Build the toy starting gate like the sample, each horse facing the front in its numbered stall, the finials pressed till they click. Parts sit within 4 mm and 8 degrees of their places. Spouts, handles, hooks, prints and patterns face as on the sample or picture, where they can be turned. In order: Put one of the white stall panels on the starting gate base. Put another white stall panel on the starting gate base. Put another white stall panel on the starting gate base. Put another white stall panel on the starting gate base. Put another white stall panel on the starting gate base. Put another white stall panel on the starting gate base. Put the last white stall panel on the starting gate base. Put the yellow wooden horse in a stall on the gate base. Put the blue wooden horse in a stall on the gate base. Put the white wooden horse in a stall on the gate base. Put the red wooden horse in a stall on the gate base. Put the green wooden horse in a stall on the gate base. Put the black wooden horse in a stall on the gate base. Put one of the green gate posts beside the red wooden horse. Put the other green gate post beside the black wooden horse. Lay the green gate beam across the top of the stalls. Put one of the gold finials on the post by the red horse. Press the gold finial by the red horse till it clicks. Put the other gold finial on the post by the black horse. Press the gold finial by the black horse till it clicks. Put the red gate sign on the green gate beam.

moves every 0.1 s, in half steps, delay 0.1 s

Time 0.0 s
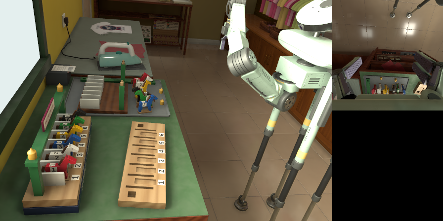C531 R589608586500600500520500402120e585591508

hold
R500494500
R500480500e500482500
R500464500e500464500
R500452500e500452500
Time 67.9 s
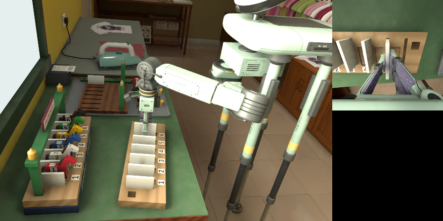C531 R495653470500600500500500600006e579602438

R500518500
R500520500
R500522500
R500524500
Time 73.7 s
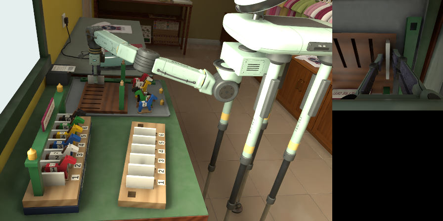C531 R422661588500600500489500599023e489606528

R500500500500500500477
hold
hold
hold
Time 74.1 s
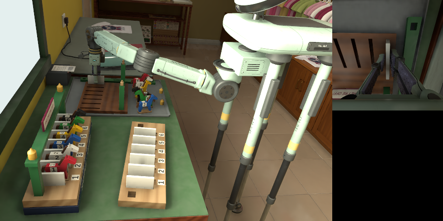C531 R422661587500600500489500599011e489606528

hold
hold
hold
hold
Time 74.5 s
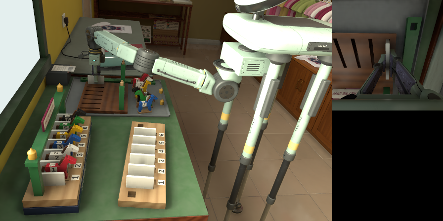C531 R422661588500600500489500599007e489606528

hold
hold
R500482500
R500464496
R503446472
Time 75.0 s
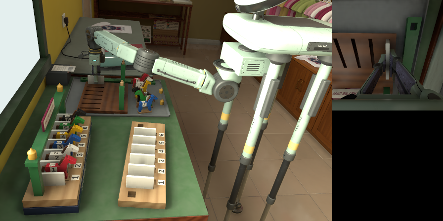C531 R422660587500600500489500599006e490606528

R506440446500502500500
R508444417500502500500
R512458402500502500500
R514472392500502500500
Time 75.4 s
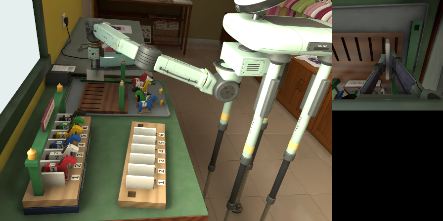C531 R423648578500600500490500600006e491599520

R516478389
R521484389499502498500
R525486389499502498500
R530490389499504498500
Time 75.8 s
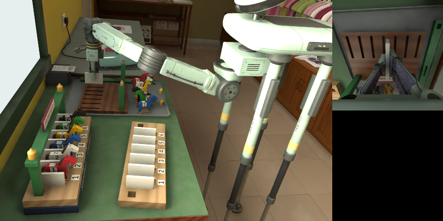C531 R427644556499600500492500600006e497595499

R535492391
R542496396
R550496399499502498500
R558496402
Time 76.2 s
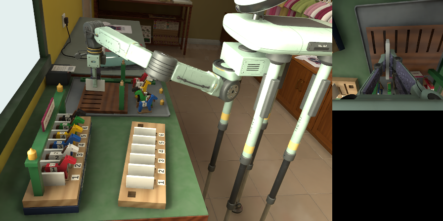C531 R434642534499600500493500600006e507593480

R564496406499502498500
R571500412499504498500
R578500417
R584500424
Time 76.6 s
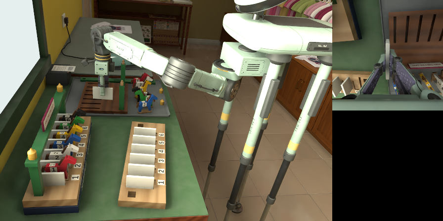C531 R447641514499600500495500600006e522591464

R588502428501502497500
R592504433
R595504438501502497500
R597506444499502498500
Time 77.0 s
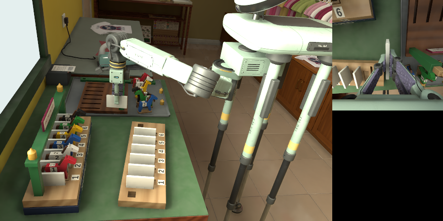C531 R465642499499600500497500600006e541591451

R598510445499504498500
R597516448
R587520455
R566524467
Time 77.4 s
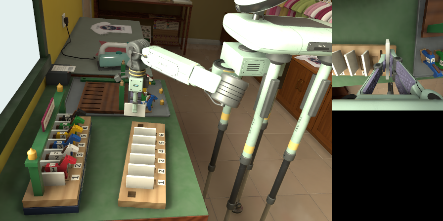C531 R485644488499600500499500600006e563593443

R541524479
R517516490
R504506498500502500500
hold
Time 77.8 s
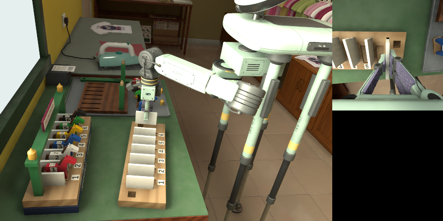C531 R495648483500600500499500600006e574597440

hold
R500514500
R500528500502498499500
R500532500
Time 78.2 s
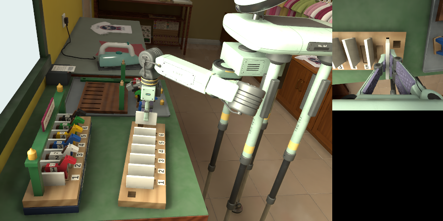C531 R495649483500600500500500600006e574597440

R498526501
R500522500
R500520500e498514496
R500520500e500516496
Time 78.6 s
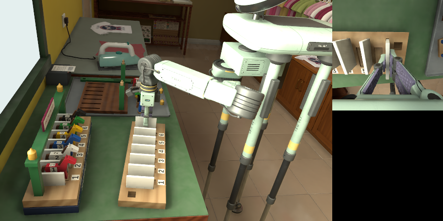C531 R495655484500600501499499600006e573600439

R500522500
R500524500
R497524499
R497522499
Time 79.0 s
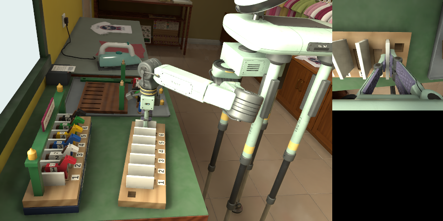C531 R495658483500600500499500600006e573602438

hold
hold
R500512500
R500504500500500500513
R500502500
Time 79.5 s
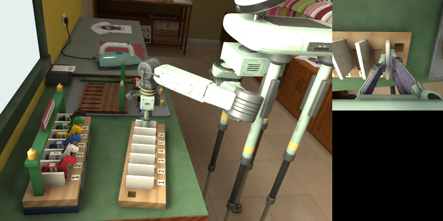C531 R495658483500600500499500600007e573602438

hold
hold
R500498500
hold
hold
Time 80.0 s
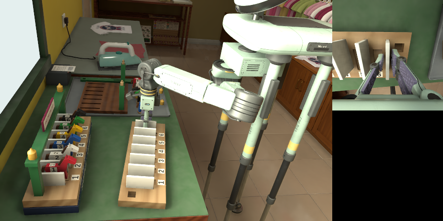C531 R495658484500600500499500600020e573602438

R500482500
R499460503
R499430512500498500500
R498412525500494500500
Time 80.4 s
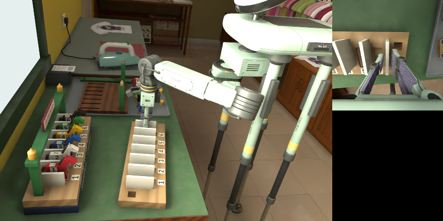C531 R495653484500600500499500600020e573601439

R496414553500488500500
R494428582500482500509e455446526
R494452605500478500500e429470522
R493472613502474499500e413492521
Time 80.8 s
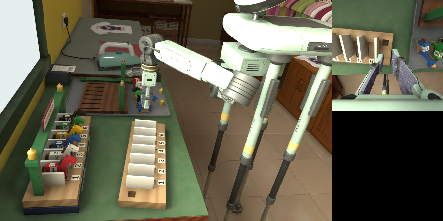C531 R494637496499600500489500599022e568590443

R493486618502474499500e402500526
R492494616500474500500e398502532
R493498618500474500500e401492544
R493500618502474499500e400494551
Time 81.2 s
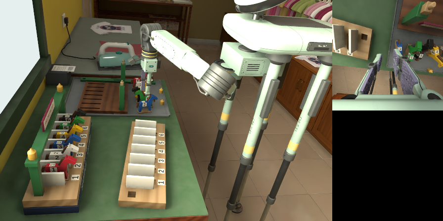C531 R492634520500600500471500596029e549589448

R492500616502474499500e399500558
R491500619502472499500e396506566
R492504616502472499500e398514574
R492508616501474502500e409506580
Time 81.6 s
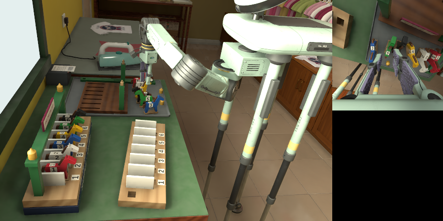C531 R490634544500600500454500589029e528588460

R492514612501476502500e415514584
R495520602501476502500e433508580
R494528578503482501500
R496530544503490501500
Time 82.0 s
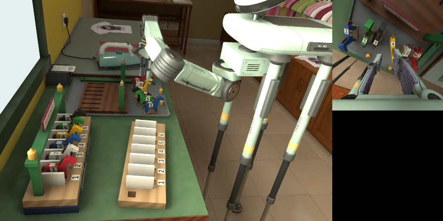C531 R489637566500600499439501580029e510590478

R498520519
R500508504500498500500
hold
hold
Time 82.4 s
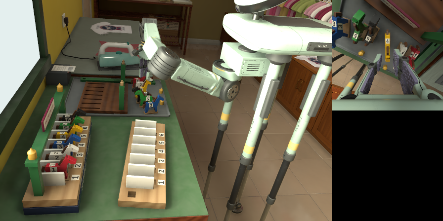C531 R489640570500600500437500578029e507590482

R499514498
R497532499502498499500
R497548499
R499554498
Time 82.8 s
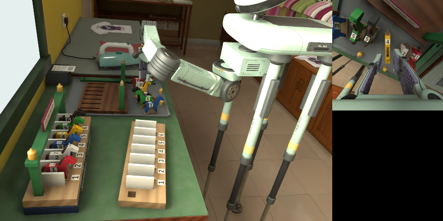C531 R488645570500600500436500577029e507591482

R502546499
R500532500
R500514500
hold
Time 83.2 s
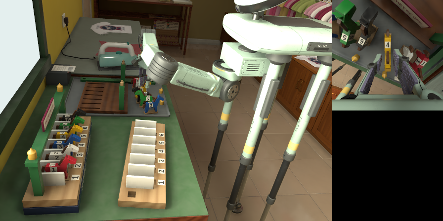C531 R488653570500600500436500577029e506594481

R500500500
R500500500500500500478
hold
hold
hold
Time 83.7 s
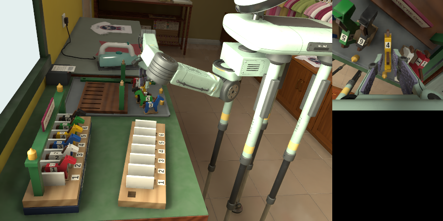C531 R488653570500600500436500577021e506595481

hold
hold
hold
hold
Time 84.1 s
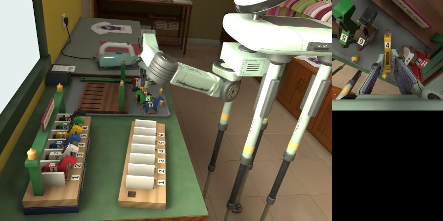C531 R488653570500600500436500577015e506595481

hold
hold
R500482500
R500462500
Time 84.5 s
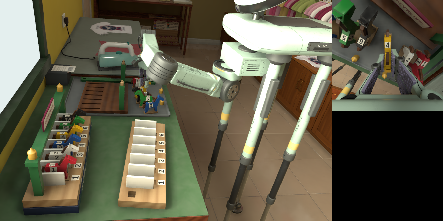C531 R488653570500600500436500577014e506595481

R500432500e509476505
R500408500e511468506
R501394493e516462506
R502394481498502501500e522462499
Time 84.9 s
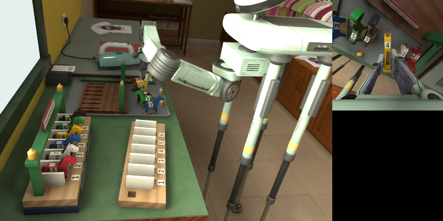C531 R488641570500600501436500577014e507590481

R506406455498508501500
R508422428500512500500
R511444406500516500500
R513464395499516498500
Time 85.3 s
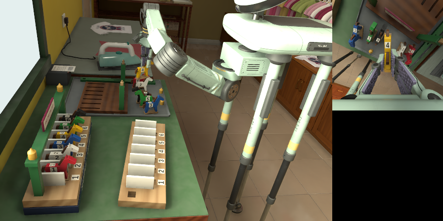C531 R490621562499600501440499580014e514585477

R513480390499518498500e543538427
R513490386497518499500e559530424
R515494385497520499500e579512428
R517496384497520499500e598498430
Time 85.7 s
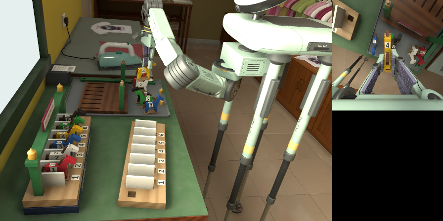C531 R492616540500600501450499587014e524590462

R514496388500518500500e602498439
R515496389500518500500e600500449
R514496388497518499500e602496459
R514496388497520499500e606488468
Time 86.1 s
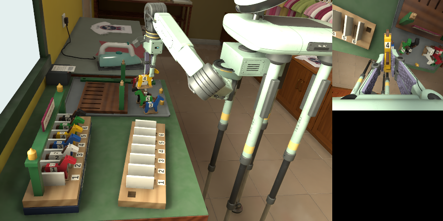C531 R496615517500600501462499593014e544591449

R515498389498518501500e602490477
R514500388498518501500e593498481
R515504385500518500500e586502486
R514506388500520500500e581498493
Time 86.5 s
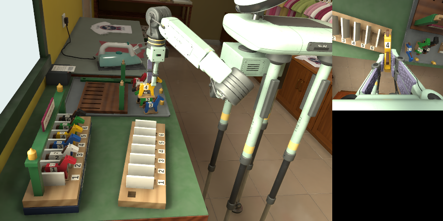C531 R499614493500600501475499597014e565590444

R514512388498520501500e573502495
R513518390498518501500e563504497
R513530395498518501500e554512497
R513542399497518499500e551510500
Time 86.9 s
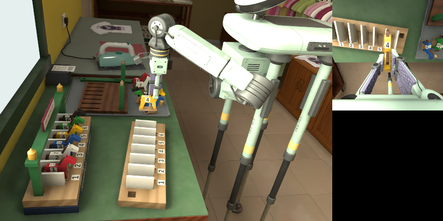C531 R502617471500600501488499599014e581591442

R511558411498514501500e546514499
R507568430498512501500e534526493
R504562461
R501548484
